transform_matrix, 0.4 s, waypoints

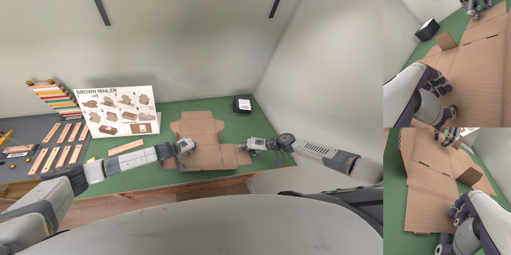R 394 -379 -1, 7 12 -99, 51 85 14, 18, tips 17 23 106, 17 69 108, 6 43 74, -10 40 66, -21 39 60. L 437 -54 21, 11 -18 -98, -51 83 -21, 27, tips 15 -28 124, 21 -69 125, 4 -70 126, -12 -70 122, -28 -72 109. Base. Head -9 54. Camera 119 -10 705, 58 -9 -81, -15 -99 0
right matrix: -0.856 0.512 0.075 0.394 0.517 0.848 0.117 -0.379 -0.003 0.139 -0.990 -0.001; gripper: 0.018; thumb: 0.017 0.023 0.106; index: 0.017 0.069 0.108; middle: 0.006 0.043 0.074; ring: -0.010 0.040 0.066; little: -0.021 0.039 0.060
left matrix: -0.854 -0.509 0.109 0.437 -0.520 0.835 -0.179 -0.054 0.000 -0.209 -0.978 0.021; gripper: 0.027; thumb: 0.015 -0.028 0.124; index: 0.021 -0.069 0.125; middle: 0.004 -0.070 0.126; ring: -0.012 -0.070 0.122; little: -0.028 -0.072 0.109
base: 0.000 0.000 0.000
head: -0.150 0.950

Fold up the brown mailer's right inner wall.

right matrix: -0.856 0.512 0.072 0.396 0.517 0.847 0.121 -0.369 0.001 0.141 -0.990 0.000; gripper: 0.016; thumb: 0.017 0.025 0.106; middle: 0.006 0.044 0.074; ring: -0.010 0.040 0.065
left matrix: -0.853 -0.510 0.109 0.438 -0.521 0.834 -0.179 -0.053 0.000 -0.209 -0.978 0.013; gripper: 0.033; thumb: 0.016 -0.022 0.125; index: 0.021 -0.070 0.126; ring: -0.012 -0.071 0.122; little: -0.028 -0.071 0.109
head: -0.149 0.948
